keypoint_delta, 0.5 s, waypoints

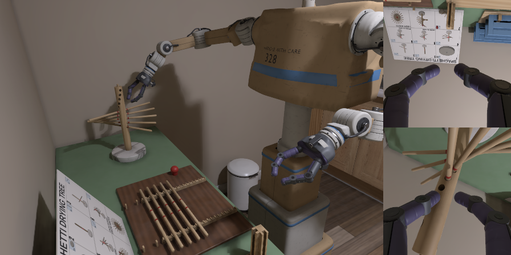R -325 350 1226, -60 74 -31, 68 26 -69, 18, tips 0 -17 146, 0 17 147. L 205 370 528, -84 44 -32, 41 11 -91, 18, tips 0 17 146, 0 -17 146. Base. Camera 654, -2 39 92, 100 5 0

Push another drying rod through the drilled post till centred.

R593492424513496454535503471t500499500i500501500 L501500500501500496497499504t500500500i500500500
